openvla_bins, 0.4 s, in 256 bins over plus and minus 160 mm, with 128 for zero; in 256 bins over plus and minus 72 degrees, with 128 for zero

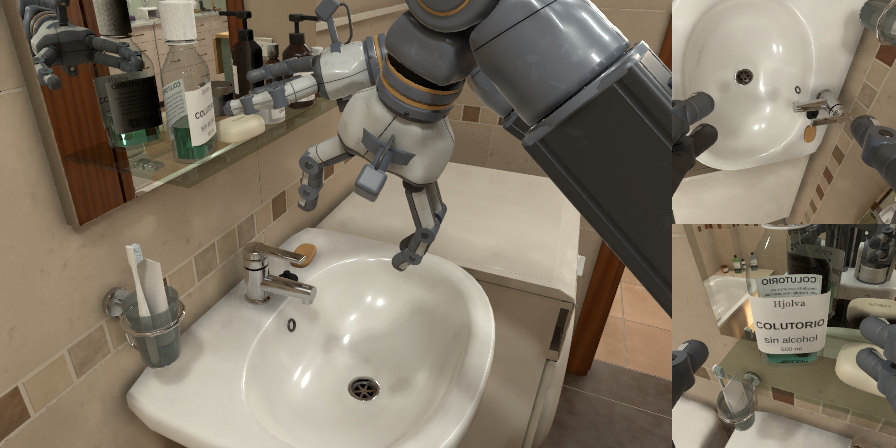R -104 -159 596, -97 19 18, 8 -47 88, 99, tips 0 -60 146, 12 57 147, -12 57 147. L 21 0 473, -24 63 74, -88 -46 11, 89, tips 0 54 146, 12 -53 147, -12 -53 147. Camera 1420, 0 -88 -48

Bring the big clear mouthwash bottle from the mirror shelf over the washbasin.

87 130 140 128 129 128 176 128 133 128 128 123 128 128 123 128 128 128 128 128 128 128 181 128 128 128 128 128 128 128 128 128
